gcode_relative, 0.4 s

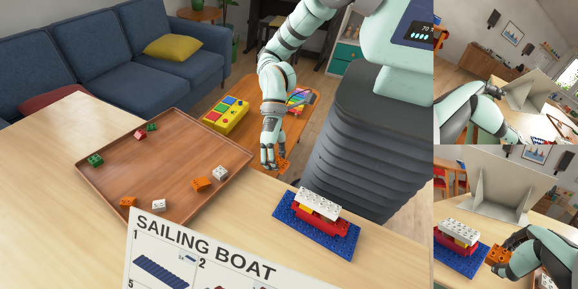R 343 -213 108, 6 43 -90, 99 -12 1, 26, tips 13 20 104, 17 59 105, 3 59 105. L 361 278 153, 10 -98 -16, -99 -11 5, 81, tips 13 10 103, 18 -89 104, 3 -89 105. Base. Camera 754 -138 549, -61 -38 -70, -53 85 0

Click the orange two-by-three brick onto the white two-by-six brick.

T1 G91 G1 X24.4 Y81.7 Z21.7 A0.2 B0.3 C2.4 S10.7
T2 G91 G1 X0.4 Y0.4 Z-0.3
